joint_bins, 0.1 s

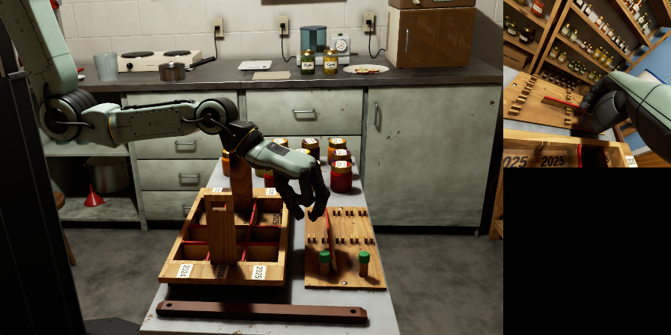R joints -9 7 91 -11 -47 13, 683 80 86, 26 -1 -96, 96 -2 27, 13, tips 19 40 149, 31 72 150, 8 73 150, -13 48 80. Torso joints 749. Base. Camera 952 -715 531, -40 83 -38, 91 42 -5

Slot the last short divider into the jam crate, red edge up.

132 131 123 146 133 105 29 128 128 128 128 128 128 128 128 128 128 128 128 128 128 128 128
